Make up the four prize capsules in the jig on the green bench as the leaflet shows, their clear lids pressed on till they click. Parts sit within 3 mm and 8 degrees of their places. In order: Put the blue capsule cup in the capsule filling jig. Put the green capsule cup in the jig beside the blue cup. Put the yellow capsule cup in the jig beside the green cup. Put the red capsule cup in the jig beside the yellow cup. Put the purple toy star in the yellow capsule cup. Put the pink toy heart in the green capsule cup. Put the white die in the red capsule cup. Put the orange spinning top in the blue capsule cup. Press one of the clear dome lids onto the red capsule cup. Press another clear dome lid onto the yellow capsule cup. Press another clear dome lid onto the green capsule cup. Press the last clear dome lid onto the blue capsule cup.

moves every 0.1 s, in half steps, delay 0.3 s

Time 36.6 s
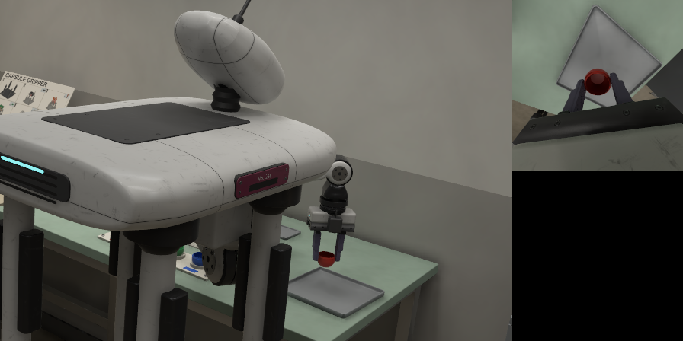C515 R555665672501600501599499515045e467606661

R377500542500496500500
R377500542
R377500542500496503500e440498438
R379500544e454490442
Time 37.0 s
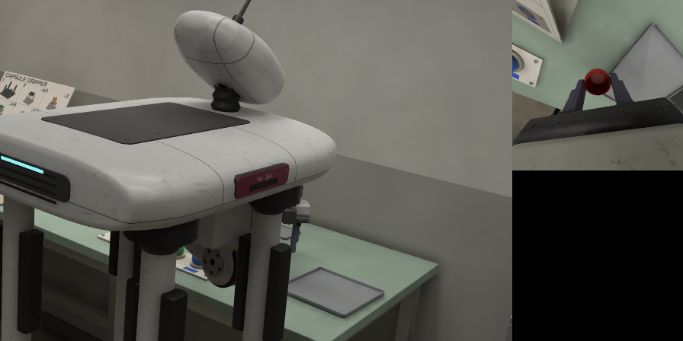C515 R528665681501600500599499517045e445609649

R380500546500496500500e456502446
R380500548500496500500
R381502550
R381502550501498502500
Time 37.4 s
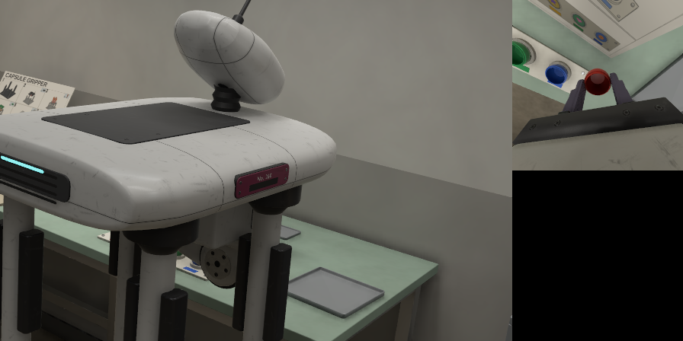C515 R501665691500600500598500519045e431610635

R382500551501496502500
R382500554
R383500556501496502500
R383502556
